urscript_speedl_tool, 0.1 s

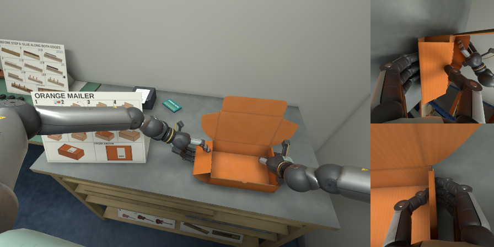R 348 649 403, 10 70 70, 99 0 -13, 4, tips 0 -9 142, 23 13 146, 0 13 146, -23 12 146. L 64 621 417, 79 61 -6, 60 -79 -14, 48, tips 0 35 145, 23 -32 147, 0 -32 147, -23 -31 147. Base. Camera 684, 0 73 68, 100 0 0

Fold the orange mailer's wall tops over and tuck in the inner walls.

speedl(in_tool([0.000, 0.000, 0.000, 0.00, 0.00, 0.00]), a=5) # right
rq_move(255) # right
set_thumb([0.000, 0.000, 0.000]) # right
set_index([0.000, 0.000, 0.000]) # right
set_middle([0.000, 0.000, 0.000]) # right
set_ring([0.000, 0.000, 0.000]) # right
speedl(in_tool([0.008, 0.076, 0.029, 0.41, 0.30, 0.31]), a=5) # left
rq_move(159) # left
set_thumb([0.000, 0.000, 0.000]) # left
set_index([0.000, 0.000, 0.000]) # left
set_middle([0.000, 0.000, 0.000]) # left
set_ring([0.000, 0.009, 0.000]) # left
set_base([0.000, 0.000, 0.00])
